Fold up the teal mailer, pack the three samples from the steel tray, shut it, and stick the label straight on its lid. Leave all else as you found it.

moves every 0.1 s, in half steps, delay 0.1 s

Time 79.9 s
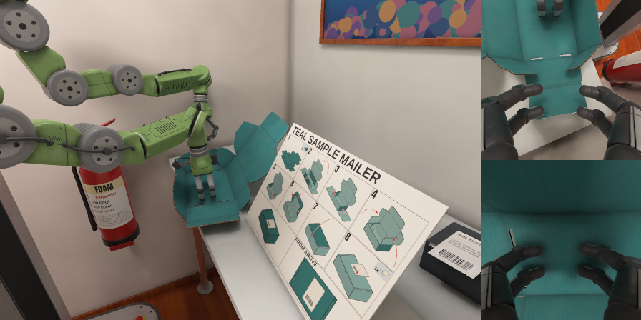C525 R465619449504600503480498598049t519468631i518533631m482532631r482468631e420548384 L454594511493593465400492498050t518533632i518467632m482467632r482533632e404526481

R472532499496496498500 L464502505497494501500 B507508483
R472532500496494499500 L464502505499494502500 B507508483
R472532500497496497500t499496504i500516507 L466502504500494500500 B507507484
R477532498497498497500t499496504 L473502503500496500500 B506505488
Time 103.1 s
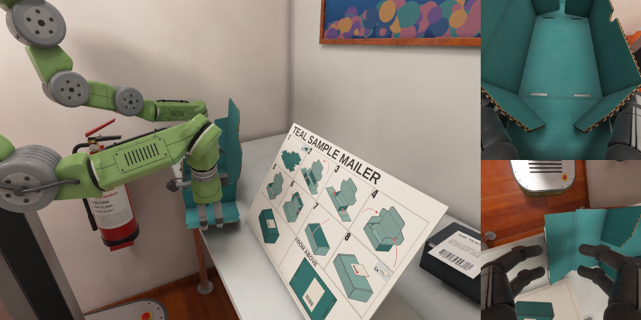C525 R474607399495596526482473595049t518468632i518533631m482532632r482468631e405550355 L459615488512573433402499481126t519588638i518407634m482413639r482585640e400543478

R490544537
R488522549
R486502552502502501500
R487482544
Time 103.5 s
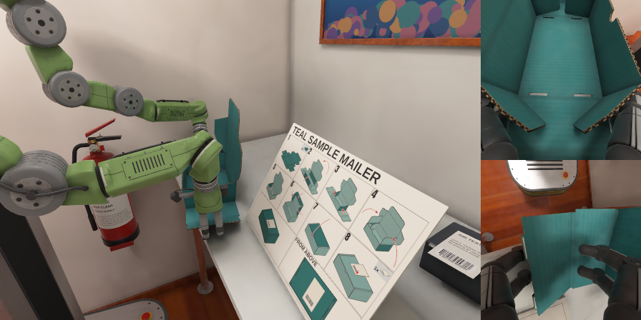C525 R473617406496597524482475595049t518468632i518533631m482532632r482467631e406552357 L459615488512573433402500481126t519588638i518407635m482413639r482585640e400543478

R490466537504500499500
R492456531508500501500
R494450530510500501500
R494448530510500501500r500502500
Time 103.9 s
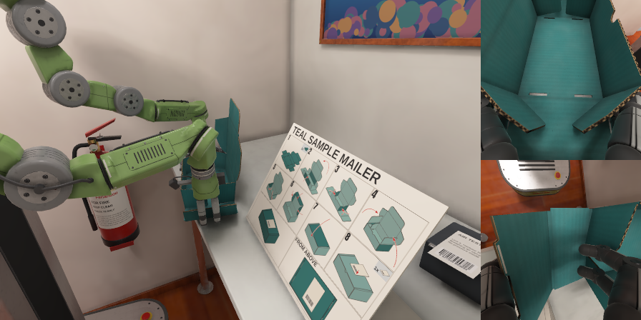C525 R471611415495596527482472595050t518466632i518533631m482532632r482466632e407551358 L459615488512573433402499482126t518588638i518407634m482413639r482585640e400543479

R492452535510500501500
R490456541509500503500t500502499
R489462545509500503500r500503499
R489470545509500503500
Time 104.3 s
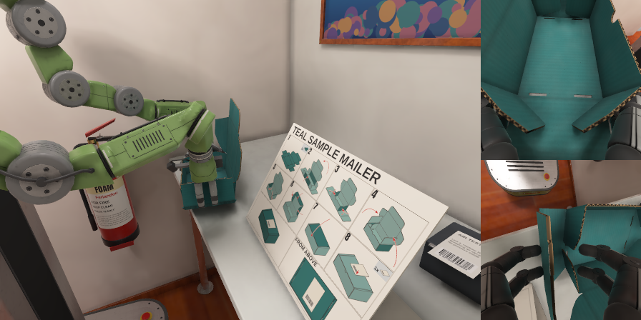C525 R469601422495594533483466593051t518466632i518533631m482532632r482466632e408548360 L459615488512573433402499482126t518589637i518407634m482413639r482585640e400543479

R490476543510500501500t500502500e511502512
R491484539508500501500r500502500
R492490535508500503500
R494492532508500503500t500501501
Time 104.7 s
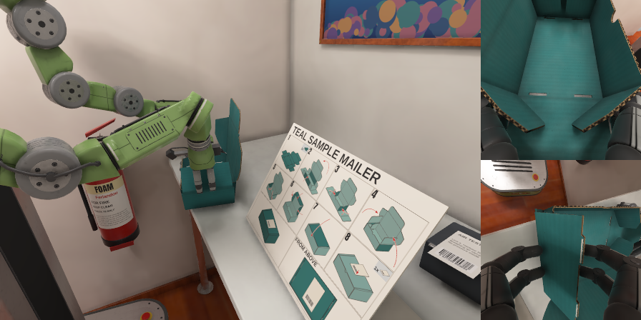C525 R467595432494592539483461590049t518468631i518533631m482532632r482468631e410548362 L459615488512573433402499481126t518589638i518407634m482413639r482585640e400543478

R494494530508500501500r500501501
R493496527508500501500r500500501
R495498521
hold
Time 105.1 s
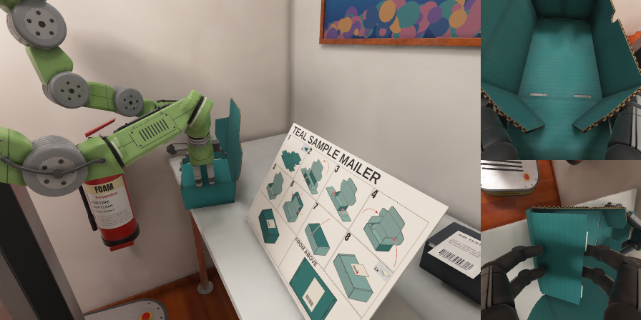C525 R466594438492590543484456588049t518468632i518533632m482532632r482468631e411547364 L459615488512573433402499481126t518589637i518407634m482413639r482585640e400543478

Rt500501500r500501500
R496502505
Ri500499500
R497502503
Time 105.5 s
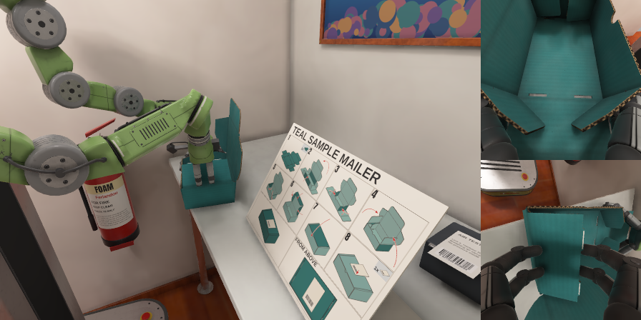C525 R466594439492590544484456588051t518467631i518533632m482533632r482466631e411547364 L459615488512573433402499481126t518589637i518406634m482413639r482585640e400543479

R498500499t500502501
R499498489r500503501
R503494473
R507486449498500499500r500501501
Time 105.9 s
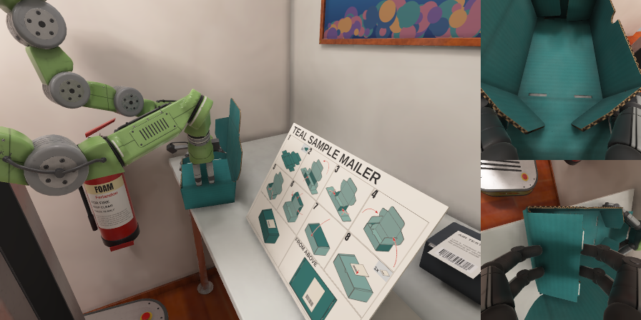C525 R466594439492589544484455588049t518468632i518533632m482533632r482467632e411547364 L459615488512573433402499481126t518589637i518407634m482413639r482585640e400543479

R510478427496500499500r500499500
R511468411492500497500
R510466402490500499500
R509476398487500500500t500499500
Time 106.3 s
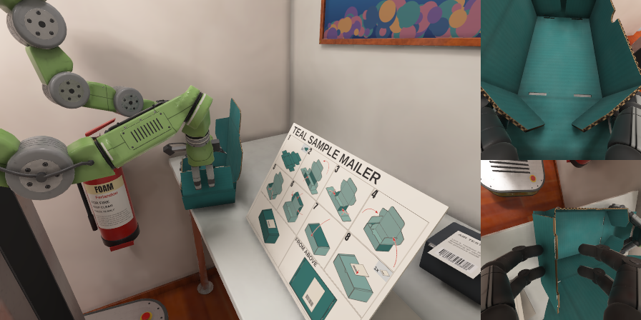C525 R468589425493591542483458589048t518468632i518532632m482533632r482468632e408546359 L459615488512573433402499481126t519588638i518407634m482413639r482585640e400543478

R507490397485498499500
R505502403484498499500
R503510417484500497500
R502512439488500498500
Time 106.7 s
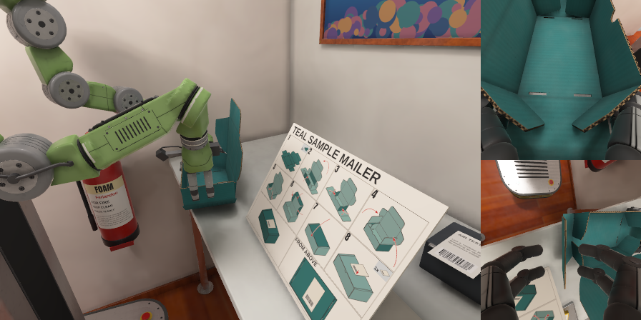C525 R470586403494594534482466592049t518468632i518532632m482533632r482467632e404543355 L459615488512573433402500481126t519588638i518407634m482413639r482585640e400543478

R501508460492500499500
R500504481
hold
R498500499498500499500
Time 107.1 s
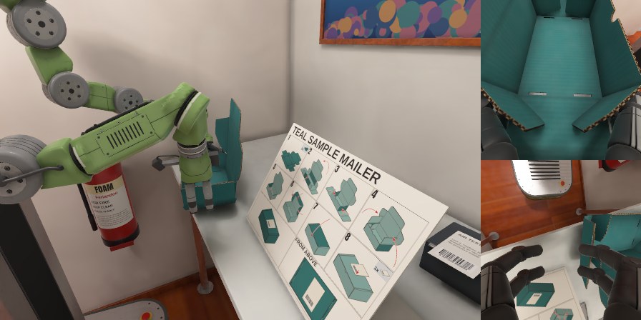C525 R470588394495596528482471594049t518467632i518532632m482533632r482467632e402543353 L459615488512573433402500481126t519588638i518407634m482413639r482585640e400543478

hold
hold
L497504495499502497500i500505503m500503501r500494503
L499504491497502497500t499495502i500511506m500509504r500488505
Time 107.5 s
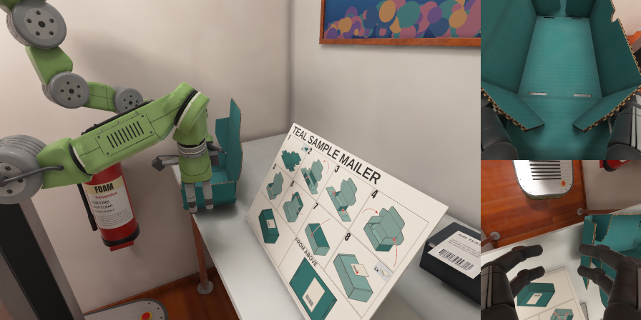C525 R470588394495596527482472594049t518467632i518532632m482533632r482467632e401543353 L459615488512573433402500481126t519588638i518407634m482413639r482585640e400543478

R501498498 L499504489495502496500t499492504i500516508m500514506r500482507
L499504489t499490504i500517508m500516507r500478508
L499506491496500499500t500490505i500516508m500517507r500475509
Li500512506
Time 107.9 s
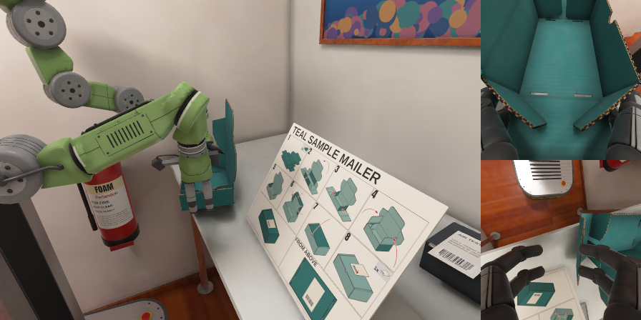C525 R470588394495596527482472594049t518467632i518532632m482533632r482467632e402543354 L459615487512572431402500483126t518585639i518414638m482418641r482583641e401543479

Li500510505m500516506
Lt500494503i500506503m500513505r500482507
Lt500497502i500503501m500510504r500486506
Lt500499501i500499500m500506503r500489505
L500500500500500500500t501500500i500497499m500503502r500492504
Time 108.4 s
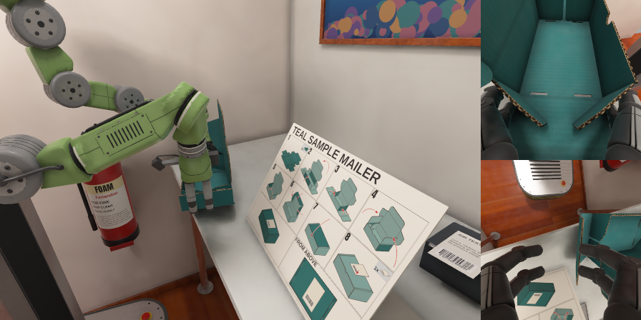C525 R470588394495596527482472594049t518467632i518532632m482533632r482467632e402543354 L459614487512571431402500483126t518584640i518416639m482418641r482582641e401543479

Li500497499m500504502
Lt500499500
Li500502500
Li500503501
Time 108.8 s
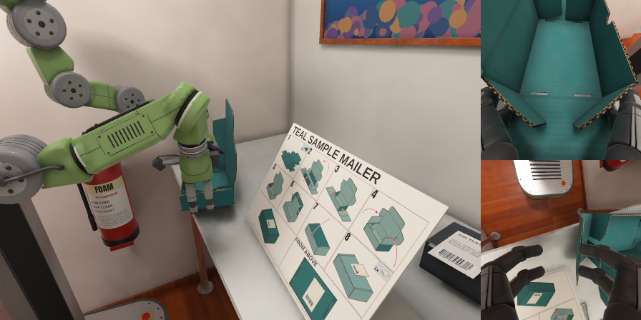C525 R471588394495596527482472594049t518467632i518532632m482533632r482467632e402543354 L460614487512571431402500483126t518585639i518411637m482417641r482582642e401543479

L498498499
R498500499
hold
hold
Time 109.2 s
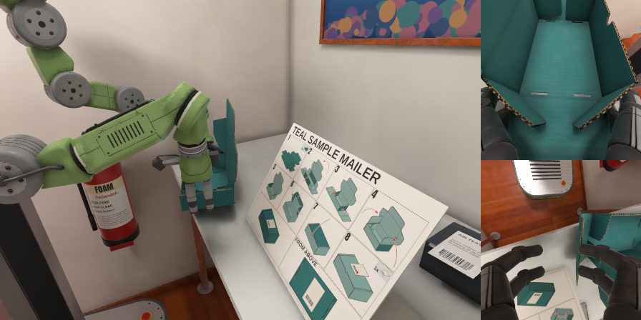C525 R471588394495596527482472594049t518467632i518532632m482533632r482467632e402543354 L459614487512571431402500483126t518585639i518411636m482417641r482581642e401543479

hold
Li500503502r500492503
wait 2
R494506492500502500500 Lr500493503
R492516485 Lt500499500i500501501m500502501r500497501
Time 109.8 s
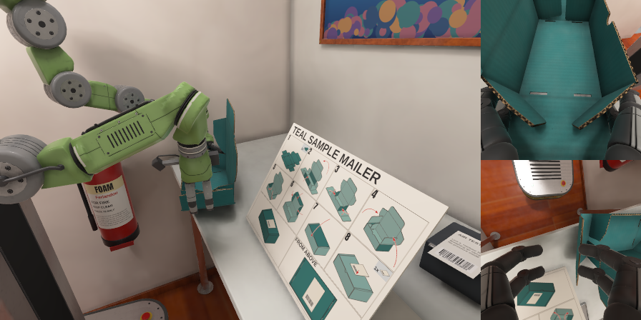C525 R470588394495596527482472594049t518467632i518532632m482533632r482467632e402543354 L459614487512571431402500483126t518585639i518411637m482417641r482581642e401542479

R489532482500504500500 Lt500501500i500500499m500499500r500501500
R487542481500504500500 Lt500501499i500499499m500499499r500501499
R489538488502502501500 Lt500501499i500499499m500499499r500501499
R495526496 Li500499500r500501499
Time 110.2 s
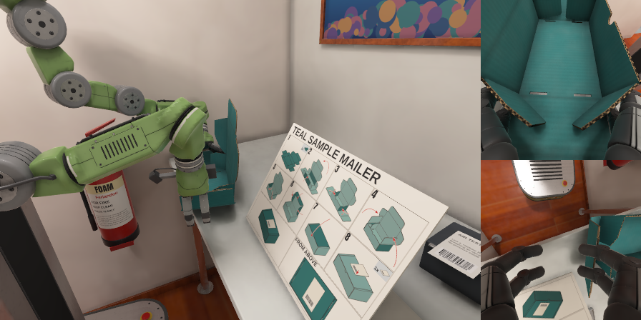C525 R468596390496596527485472595049t518467632i518532632m482533632r482467632e398546352 L459614487512571431402500483126t518587638i518409635m482416640r482582641e401543479

R497514501503500499500
hold
R498500499 Li500502501
Ri500501500 Li500503502
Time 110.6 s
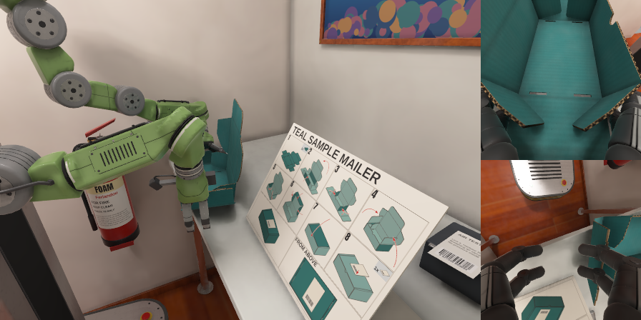C525 R468598391496596529485471594049t518467632i518532632m482533632r482467632e397547352 L459614488512571431402500483126t518588637i518407634m482415639r482583641e401543479

Lt500499501
Li500503502
L497496497
L495496496i500504502
L497496497499500497500t500498501
hold
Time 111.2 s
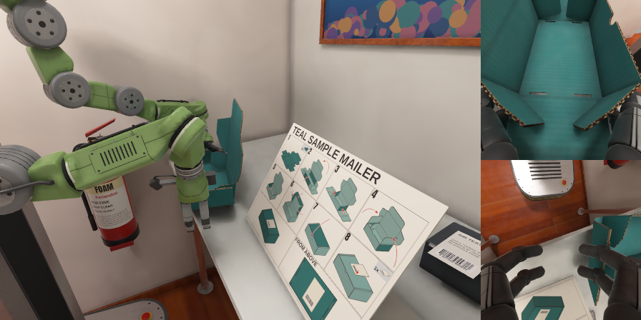C525 R468598391496596529485471594050t518467632i518533632m482533632r482467632e397547352 L459614487512571431402500482126t518588637i518408635m482416639r482583640e401543479

Li500504502
hold
R499498502502500501500 Lt501498501
R496498511506500502500 Lt501495503i500509505m500506503r500493503
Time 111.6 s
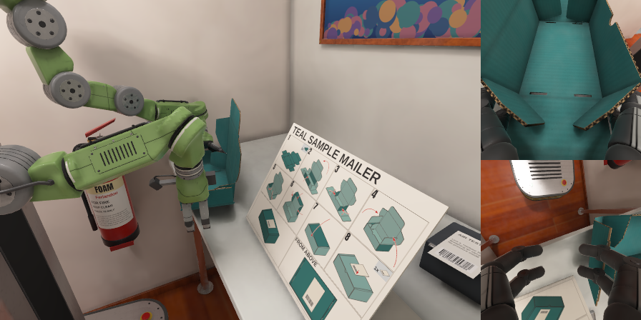C525 R468598391496596529485471594050t518467632i518533632m482533632r482467632e397547352 L459614487513571430402501482126t518588637i518409635m482416639r482583640e400543479

R494500525512502502500 Lt500490505i500514508m500513506r500486506
R490500543522502503500 Lt500489505i500516508m500515506r500484506
R489498558528500505500 Li500513506m500511504r500488505
R487496563530500506500 Lt500497501i500506503m500502501r500494502
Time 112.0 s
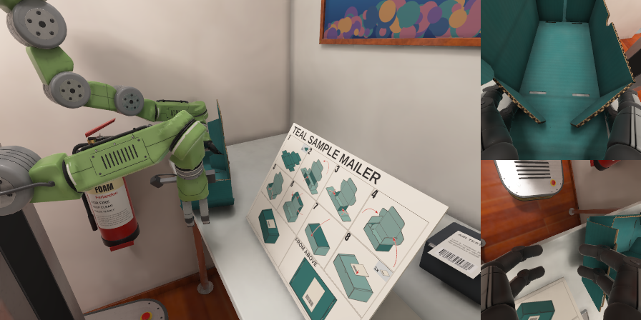C525 R467598399494591540486459590050t518467632i518533632m482533632r482467632e397548352 L459614487513571430402501482126t518582641i518414638m482424643r482577643e400543479

R488496566530500504500 Lt500501500i500503502m500496499r500498501
R489496570530500504500t500500499i500501500 Lt500502500i500501501m500494498r500501500
R485500575528500505500m500504501 Lt501501500i500502501r500505498
R484510579524502504500i500507502m500508502 L500504487t501499501i500505503m500496498
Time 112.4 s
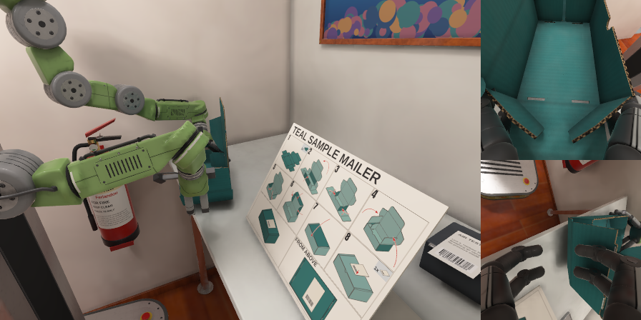C525 R465597412491580560488440579043t518467632i518526630m482525629r482467632e397549352 L459613489513570430402500482126t517587638i518407634m482420642r482578643e401542480

R486524578514500503500m500508503 Li500504503r500503499
R488526566508500501500m500503501 Lt500498502m500499500r500500501
R490526554499502497500m500501500
R495520534486506491500i500499500 Li500504502m500499500r500500501
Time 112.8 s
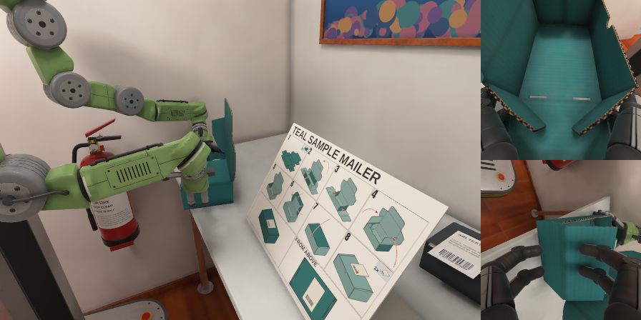C525 R462601429489573568490431572050t518467631i518533632m482534632r482467632e399552353 L459614487513570430402501482126t518587639i518408635m482417641r482581642e401542479

R498510518475508485500 Lt500498501i500504502
R499506508470508482500
R503504505469510479500m500499500 Lr500500499
R505504504470510477500
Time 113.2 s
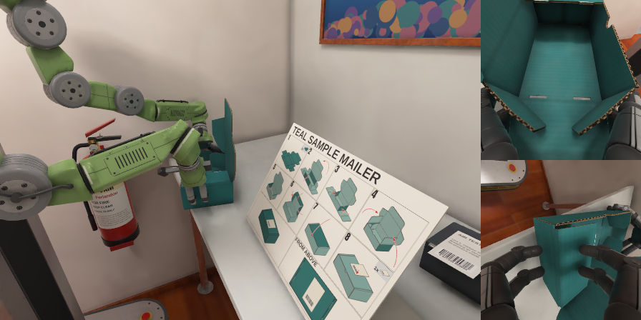C525 R463603432501584554487447584050t518467631i518533631m482534632r482467632e399552354 L459614488513570430402501483126t518587639i518409635m482417641r482582643e401542479

R507502504473510474500
R509502503475510473500
R509502503476508471500
R509502503476508471500
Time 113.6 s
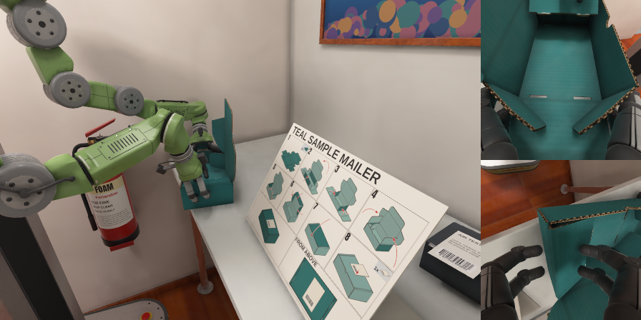C525 R465604433521591535486467593050t518467631i518533631m482533632r482467632e399552355 L459614487513570430402501483126t518587639i518409635m482417641r482582642e401543479

R512504502477508469500
R514504503479506468500i500499501
R514504503481504468500
R514504503482502471500
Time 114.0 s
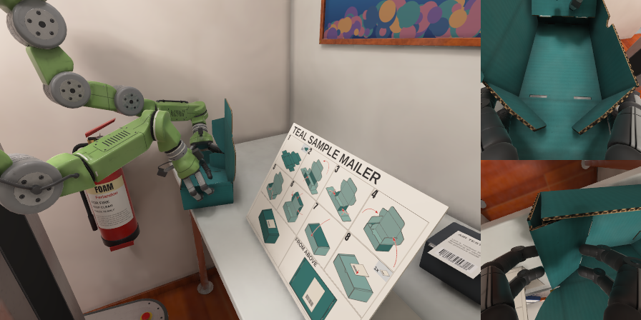C525 R469605434543588519485486598050t518467631i518533632m482533632r482467632e399553357 L459614487513571430402501483126t518587639i518409635m482417641r482582641e401543479

R512504502484502473500
R508502501489502482500
R503500499493502489500i500498500
R501500498497500495500
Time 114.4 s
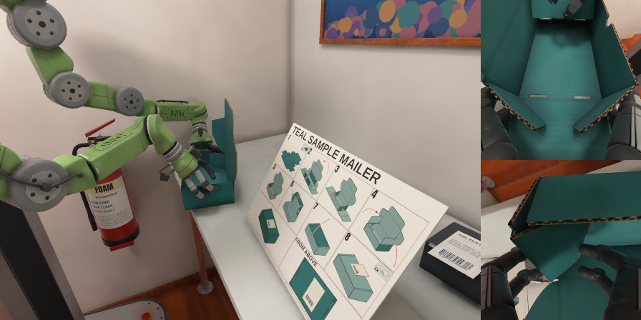C525 R471605434557582509485499599050t518467631i518533632m482533632r482467632e400554359 L459614487513571430402501482126t518586639i518409635m482417641r482582641e400543479

Li500502502
hold
Li500503502
R501502498t500504499i500499500m500495499r500505498 L499500497
R503508497t500505499i500500501 L496504492
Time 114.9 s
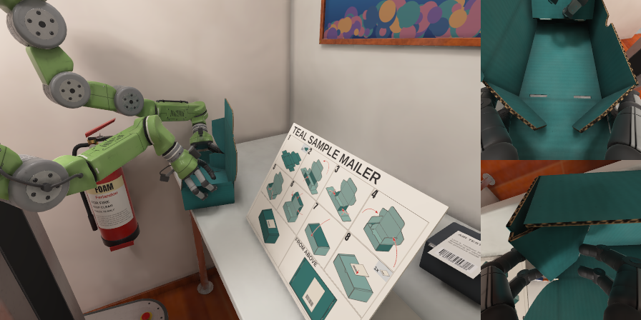C525 R471605434558581509485500599050t518467631i518533632m482533632r482467632e400554360 L459614487513571430402501482126t518586639i518409636m482417641r482582641e400543479

R503512497500498500500t500501500i500501500r500500499 L494508492
R503516497500496500500t500498501m500495500r500498501 L496506492i500503502
R503518497t500497501m500495500 Lr500499501
R504514495i500499500m500495500
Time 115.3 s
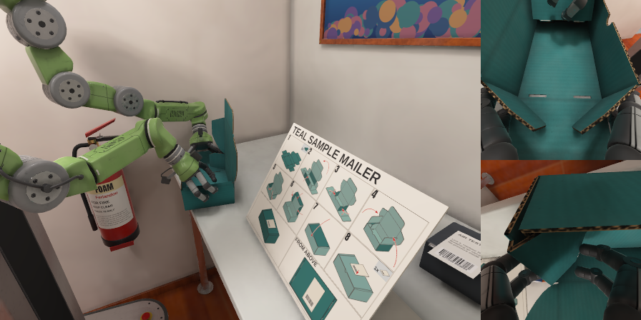C525 R472608434558581510484500599049t518469631i518534632m482528631r482469631e400554359 L459614487513571430402500482126t518586639i518409635m482416641r482583641e400543479

R502510494m500495500
R500510494m500495500
R500508494m500495500
R500506494m500495500
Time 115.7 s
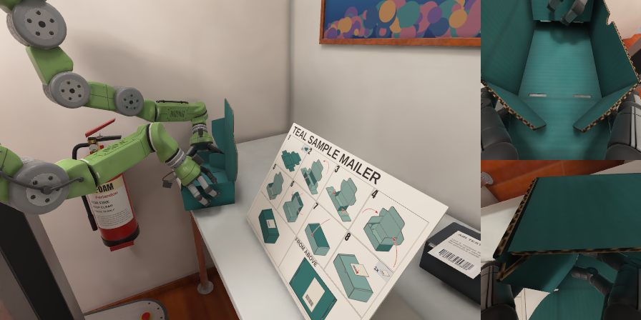C525 R473611433558581510483500599050t518468632i518534632m482522631r482468632e400555359 L459615487512571430402500482126t518586639i518409636m482416640r482583641e400543479

R500506494m500495500
R500506494t500502499i500495499m500496498r500504499
R500504494t500504498i500493498m500495497r500506498
R500504494r500506498
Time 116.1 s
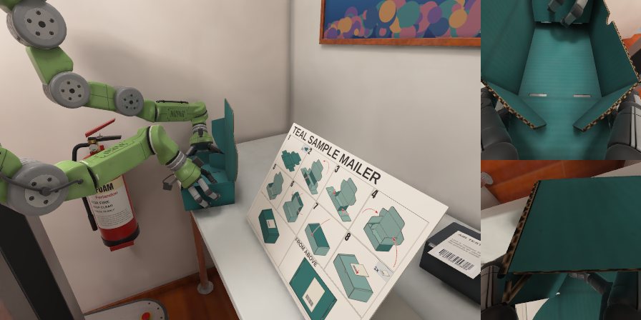C525 R473612432558581510483500599049t518468632i518532632m482518631r482468632e400555359 L459615487512571430402500483126t518586639i518410636m482416640r482583641e400543479

R500504494t500505499i500494498m500494499r500506498 L497504497501500498500i500502501
Rt500504499i500494498m500494499r500505498
R499502497t500504499i500494498m500493498r500506498
R499502497t500505499i500494498m500492497r500507498
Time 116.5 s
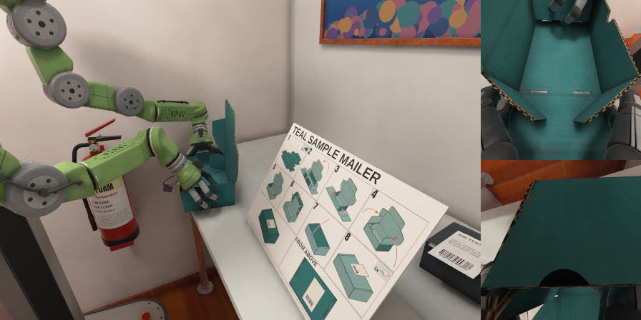C525 R473613432558581510483500599036t518473630i518525629m482515629r482474629e399556358 L459615487512571431402500483126t518586639i518411637m482415640r482583641e401543479

R499502497t500505499i500495498m500491497r500508498
R499502497t500505499i500494498m500491496
R499504497i500494498m500490496r500508498
R498506499t500505499i500494498m500489495
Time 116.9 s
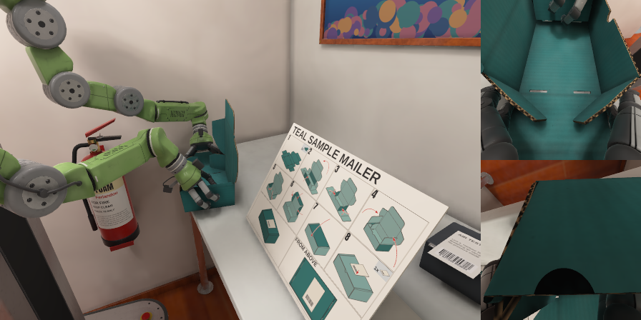C525 R473613431558581510483500599030t518476629i518522629m482513630r482476629e399556358 L459615487512571431402500483126t518586639i518412637m482415640r482583641e401543479

R498508499i500494497m500489494r500509497
R499508497t500505499i500494498m500488494
R499510497t500506498i500494497m500488493r500510496
R498512499i500494497m500487493r500510497
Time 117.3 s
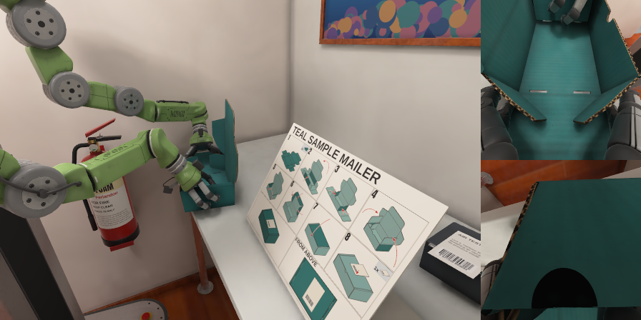C525 R473614431558581510483500599026t518477629i518519628m482512629r482478628e399556358 L459615487512571431402500483126t518586639i518411637m482415640r482583641e401543479

R498512499t500506498i500494497r500510497
Rm500487492r500511497
R498510499t500506498m500487492
Rt500506498r500512496
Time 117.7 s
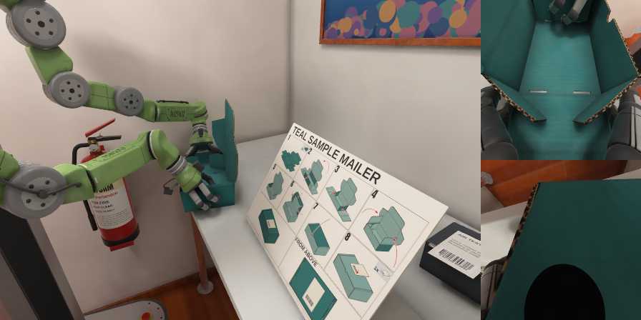C525 R473614431558581510483500599020t518479628i518515626m482510628r482479627e399556358 L459615487512571431402500483126t518586639i518411637m482415640r482583641e401543479

Rt500506498i500496499m500486491
Rt500506498m500485491r500512496
Ri500495498
R497504503t500506498i500495497m500485490r500512495
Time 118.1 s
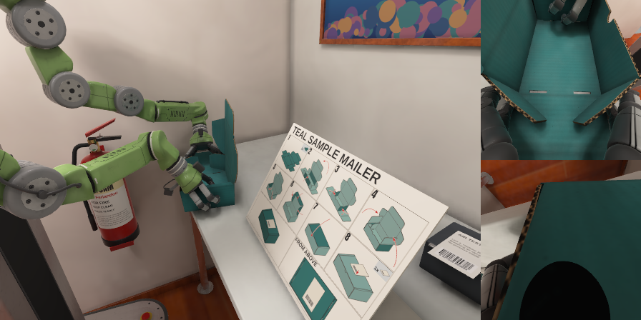C525 R473615430558581510483500599015t518481627i518512625m482508628r482481627e399556358 L459615487512571431402500483126t518586639i518411637m482415640r482583641e401543479

Rr500512495
Ri500497498m500486489r500513495
Rt500506498m500485489
Ri500497498m500485488r500514494
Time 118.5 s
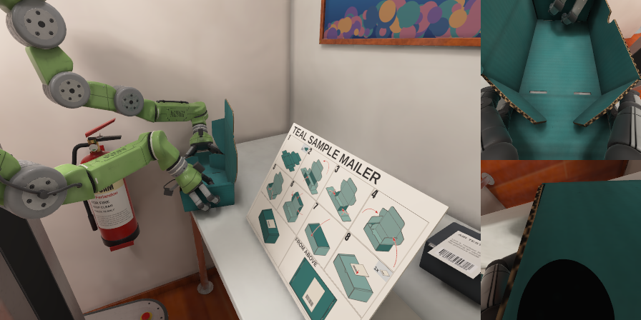C525 R473615430558581509483500599010t518482627i518509624m482506628r482482627e399556358 L459615487512571431402500482126t518586639i518411637m482415640r482583641e401543479

Rt500507498i500496498m500484488
Rm500484487r500515494
Rt500507497i500495497m500483486r500515493
Rt500507497i500494496r500516493
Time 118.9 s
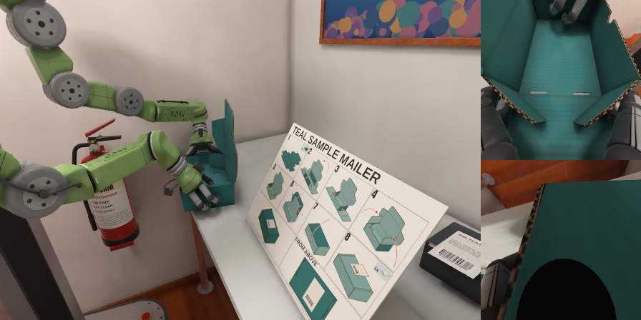C525 R473615430557581509484501599009t518483627i518508624m482506628r482483627e399556358 L459615487512571431402500483126t518587639i518411637m482415640r482583641e401543479

Rt500508497m500482485
Ri500493495m500482484r500517492
R497502503503498499500m500481484 L497504495
Rt500509496i500493494m500481483r500518491
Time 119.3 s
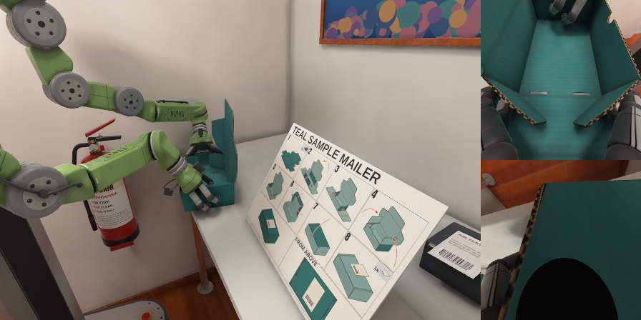C525 R473615430557581509484501599008t518483627i518507623m482506628r482483627e399556358 L459615487512571431402500483126t518587639i518411637m482415640r482583641e401543479

L497504490499500497500
Ri500493494m500481483 L498504489
Rt500508497r500517492 L498502487497500497500
L498502487
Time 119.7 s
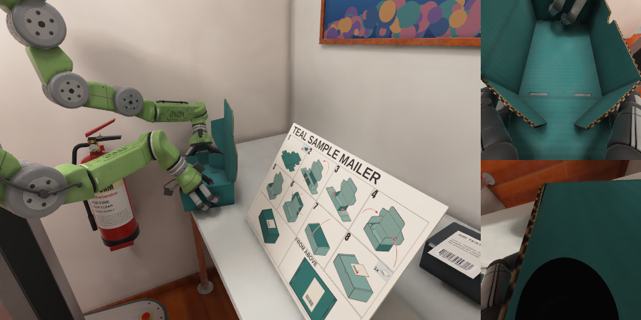C525 R473615430557581509483501599007t518484627i518507623m482506627r482484627e399556358 L458615486512571430401500483126t518587638i518411636m482415640r482584641e400543478

L500502487
hold
hold
hold
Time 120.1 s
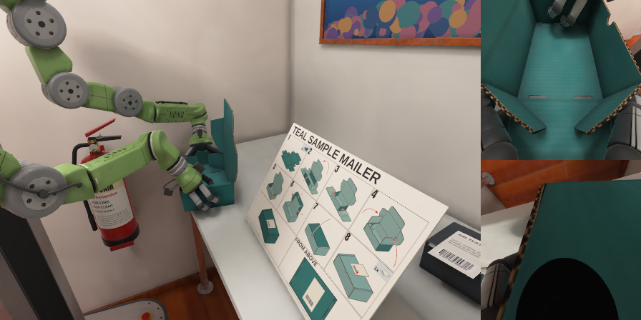C525 R473615430558581509483501599007t518484627i518507623m482506627r482483627e399556358 L458615485512570429401500483126t518588638i518409635m482415640r482585640e400543478

R497498501t500504499i500496497m500488491r500510496
R497494501t500501500i500499500m500499499r500501500
R496488499t500499500i500501500m500501500r500499500
R497484497503498499500t500498500i500501500m500502500r500499500
R499484497t500498499i500502499r500499499
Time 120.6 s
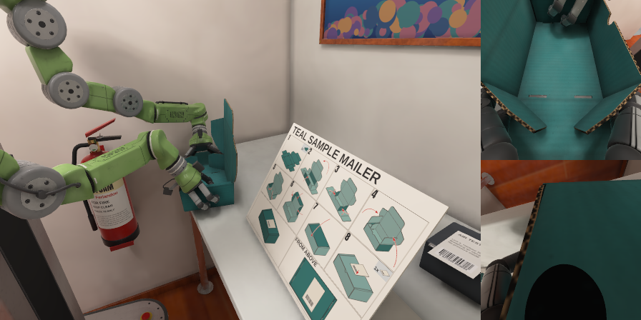C525 R473614430557581510483500598011t518482628i518508624m482507628r482482627e399556357 L458615485512570429401500483126t518588638i518409636m482415640r482585640e400543478

R499488496m500502499r500499499
Rt500499499i500501499r500499499
hold
hold
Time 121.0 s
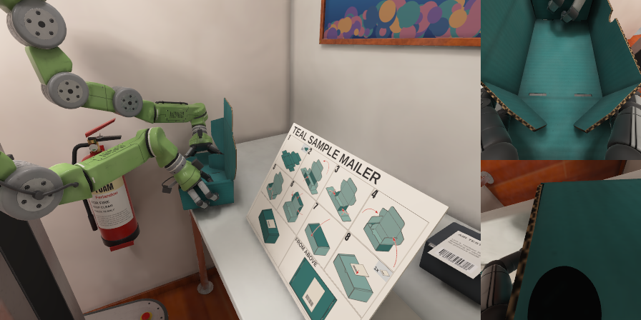C525 R473612430558581511482500598016t518479627i518511624m482509628r482480627e398556356 L458615485512570430401500483126t518588638i518409636m482415640r482585640e400543478

Ri500499499
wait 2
R499498497i500498498
Rt500501499
hold
Rr500501500
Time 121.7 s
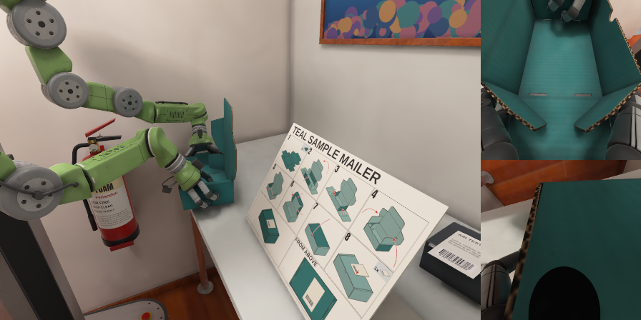C525 R473612430558581511482500598016t518479627i518511623m482509627r482480627e398556356 L458615485512570430401500483126t518588638i518410636m482415640r482585640e400543478

Ri500498499
Rt500501500
Rt500501504i500507507m500499503r500496504
hold
Ri500507506m500498503
Rt500506498i500497500m500496497r500505498
